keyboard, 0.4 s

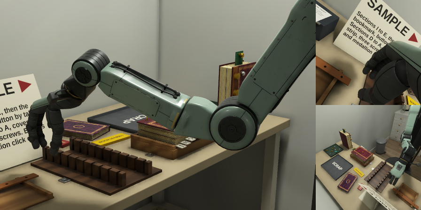R -272 437 1245, -9 99 8, -75 -12 65, 35, tips 19 29 149, 31 83 150, 8 83 150, -13 48 80. Base. Camera 535, 0 26 97, 100 -1 0

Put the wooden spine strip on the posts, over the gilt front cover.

> a69 f20 s54 k3 l4
